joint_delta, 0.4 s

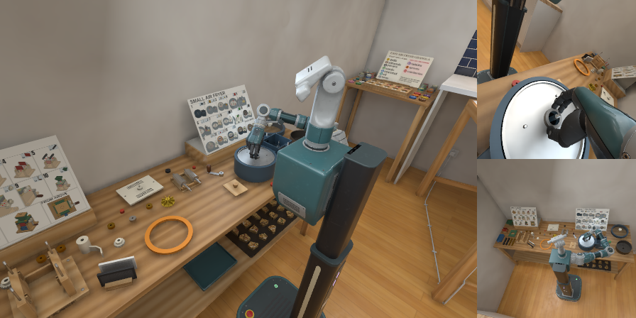R joints 57 60 -55 95 112 -91 -79, 458 -223 110, -1 1 -100, -36 93 1, 34, tips 15 24 124, 24 73 125, 5 74 125, -10 43 56, -22 42 50. Torso joints 684. Base. Camera -238 648 815, 57 -61 -55, -70 -71 5

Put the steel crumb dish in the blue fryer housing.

R469493493488481526473485t502526492i497485497m501487497r500500500l500500500 B500500500
